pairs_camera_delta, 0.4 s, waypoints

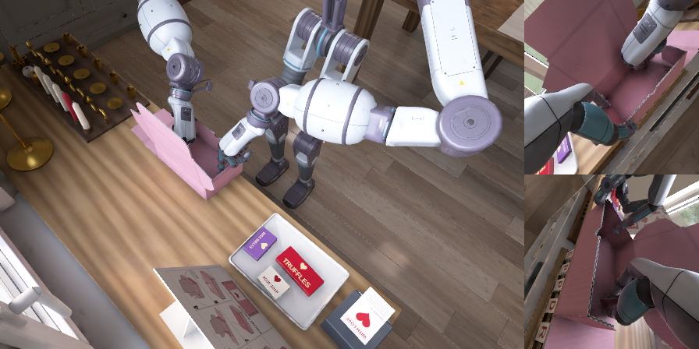R -285 -81 1153, -53 59 61, 34 81 -48, 0, tips 18 45 153, 28 63 154, 6 64 153. L -62 -37 1085, 11 55 83, 85 -49 20, 20, tips 65 -40 148, 28 -128 154, 7 -34 107. Camera 1720, 6 -55 -83

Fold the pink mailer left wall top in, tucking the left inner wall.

R: position x=+0 y=+4 z=+18 rotation rx=+1.2 ry=+0.4 rz=-0.2 thumb thumb_x=+6 thumb_y=+22 thumb_z=-8 index index_x=+1 index_y=-14 index_z=-6 middle middle_x=+0 middle_y=-3 middle_z=-2 | L: position x=-11 y=-11 z=+2 rotation rx=-1.1 ry=+1.5 rz=-16.9 grip=+3 thumb thumb_x=+1 thumb_y=+4 thumb_z=+0 index index_x=-2 index_y=-1 index_z=-1 middle middle_x=+0 middle_y=-1 middle_z=-5
